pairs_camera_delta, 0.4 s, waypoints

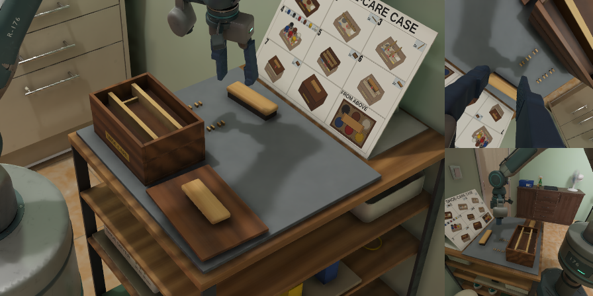R 5 -160 1570, 3 72 69, -91 -28 32, 51. Base. Camera 1035, 0 -77 -64

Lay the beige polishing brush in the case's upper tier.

position x=+48 y=+11 z=+31 rotation rx=+2.4 ry=-33.6 rz=-28.3 | base forward=+0 left=+0 turn_left=+0.0
